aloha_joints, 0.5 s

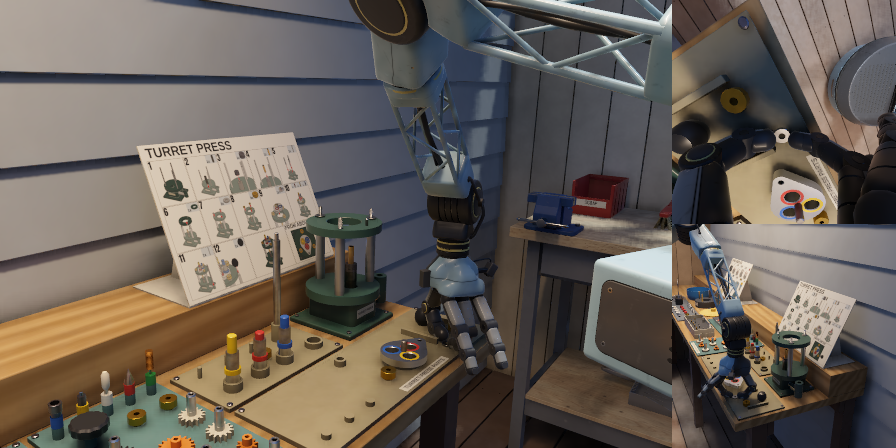R joints -25 70 -44 101 71 45 128, 697 -87 4, -3 1 -100, -99 12 3, 14, tips 0 -22 158, 30 120 161, 0 15 160, -30 120 161. Torso joints 696. Camera -99 604 488, 85 -47 -24, -48 -88 2
[-0.434, 1.228, -0.774, 1.761, 1.235, 0.783, 2.237, 0.09, 0.000, -0.022, 0.158, 0.030, 0.120, 0.161, 0.000, 0.015, 0.160, -0.030, 0.120, 0.161, 0.696]

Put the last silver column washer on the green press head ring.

[-0.443, 1.204, -0.789, 1.773, 1.214, 0.795, 2.247, 0.00, 0.000, -0.016, 0.156, 0.030, 0.105, 0.171, 0.000, 0.007, 0.156, -0.030, 0.105, 0.171, 0.696]
